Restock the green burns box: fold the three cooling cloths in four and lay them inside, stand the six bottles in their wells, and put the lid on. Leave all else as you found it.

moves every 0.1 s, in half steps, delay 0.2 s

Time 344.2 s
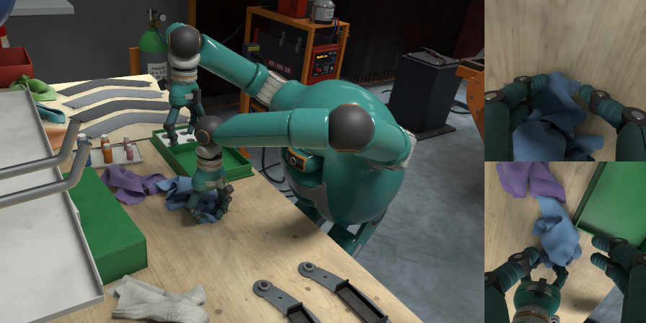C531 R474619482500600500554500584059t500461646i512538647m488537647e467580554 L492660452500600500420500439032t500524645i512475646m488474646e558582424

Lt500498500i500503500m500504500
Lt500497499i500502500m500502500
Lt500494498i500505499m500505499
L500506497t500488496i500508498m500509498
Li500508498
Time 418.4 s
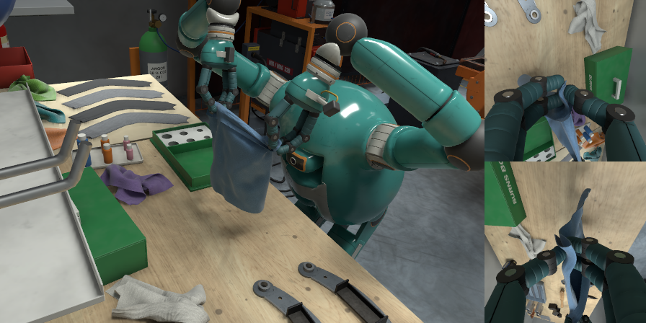C531 R493592465497594466579523557000t500494644i512507646m488508646e472576545 L525592424453587483419450468000t500506643i512491646m488492645e610578407

R503500500499500506500 L505502504473514514500
R503500500496500505500 L504502502473514514500i500508497
R502500503496500505500 L504502502473514514500
R502500503498500504500 L504502502473514514500
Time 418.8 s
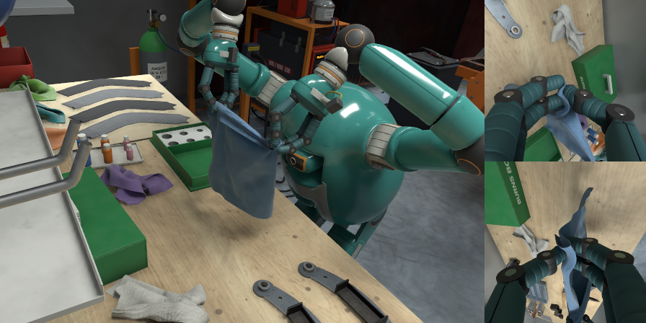C531 R494592466493593465578527556000t500494644i512507646m488508646e472576545 L525592425443576471423438489000t500505643i512491646m488493645e615580407

R502500503498502504500 L504502502474514512500
R501500502499502506500 L504502502474514512500
R501500502498500507500 L504502502473514514500
R502500503496500505500 L504502502473514514500
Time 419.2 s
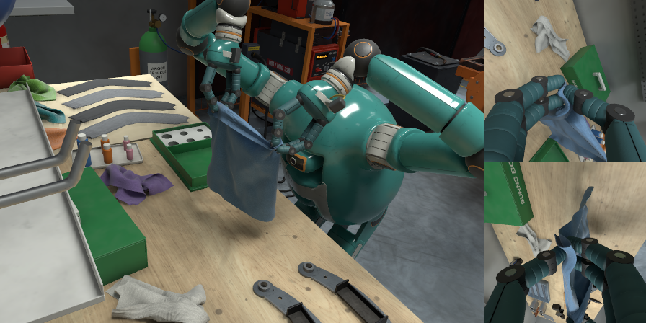C531 R494592466489592463578531555000t500494644i512507646m488508646e472575546 L526592425432563463429430510000t500505643i512491646m488493645e621583406

R502500503498502504500 L503502500474514512500m500505498
R501500502498502504500 L503502500477512510500
R501500502 L504502499483508508500
R500500503500500503500 L502502499489506506500
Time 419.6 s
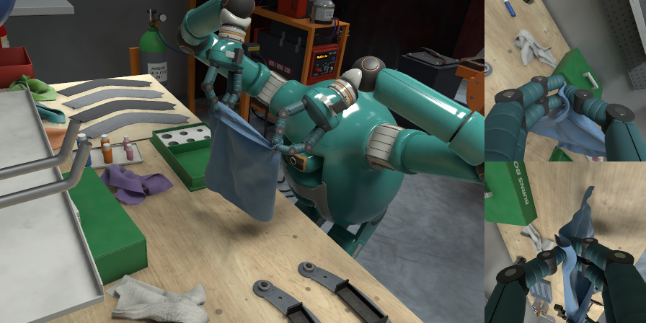C531 R495592467485591461577536553000t500494644i512507646m488508646e472575547 L526592426422547459439428534000t500505643i512491646m488493645e628587406

L500500500494504505500
hold
hold
hold
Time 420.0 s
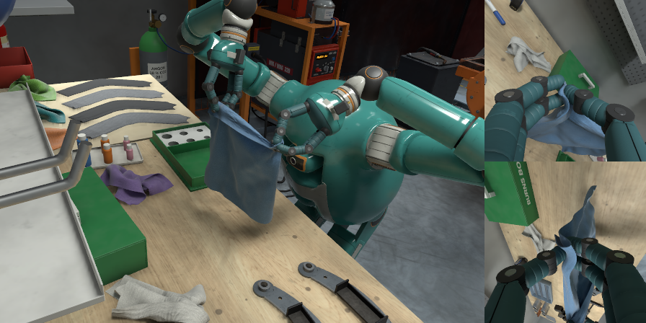C531 R495592467483591461576537553000t500494644i512507646m488508646e472574548 L526592426419542459443428540000t500505643i512491646m488493645e631588407

hold
hold
hold
hold
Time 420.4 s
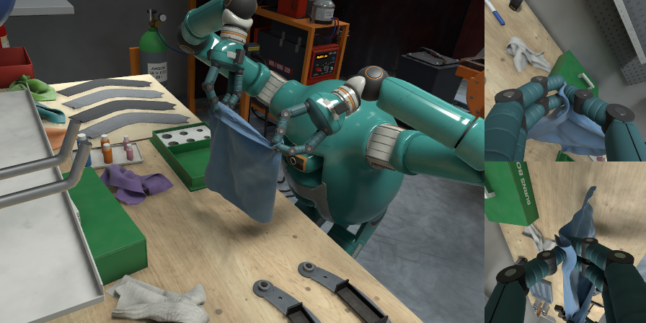C531 R494592467483591461576537553000t500494644i512507646m488508646e472574548 L526592426419542459443428540000t500505643i512491646m488493645e631588407

hold
R508500507502500499500 L508500504504498495500
R517500515502500496500 L517500512506498488500
R526498523504500495500 L526498520508500484500
R532500528507498492500 L532498525511498481500
